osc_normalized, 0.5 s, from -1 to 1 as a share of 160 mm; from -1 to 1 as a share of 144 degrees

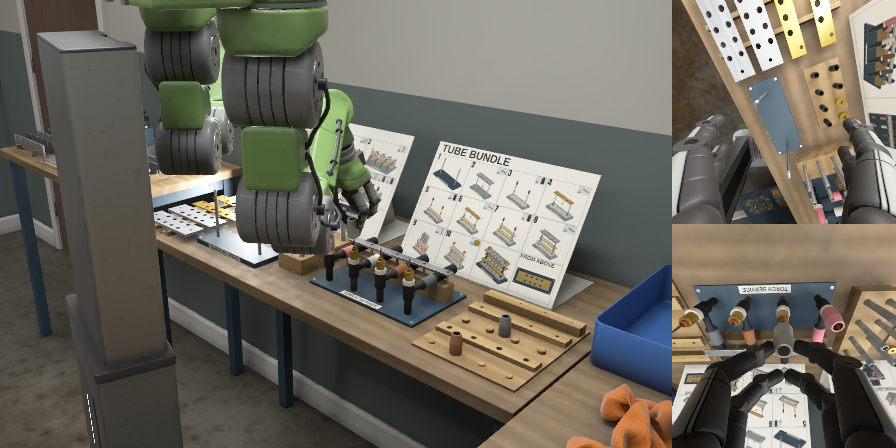R 426 180 1028, 33 10 -94, -29 96 0, 17, tips 18 -16 147, 18 17 147, -18 7 145, -18 -8 145. L 301 588 1068, 0 0 -100, 100 -9 0, 126, tips 18 74 147, 18 -74 147, -18 -74 147, -18 74 147. Base. Camera -263 -995 1529, 44 82 -35, 88 -48 0

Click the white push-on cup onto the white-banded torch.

[0.016, 0.003, -0.098, 0.000, 0.005, 0.000, 0.98, 0.000, 0.000, 0.000, 0.000, 0.000, 0.000, 0.000, 0.000, 0.000, 0.000, 0.000, 0.000, 0.000, 0.000, 0.000, 0.000, 0.000, 0.000, -1.00, 0.000, 0.000, 0.000, 0.000, 0.000, 0.000, 0.000, 0.000, 0.000, 0.000, 0.000, 0.000, 0.000, 0.000, 0.000]
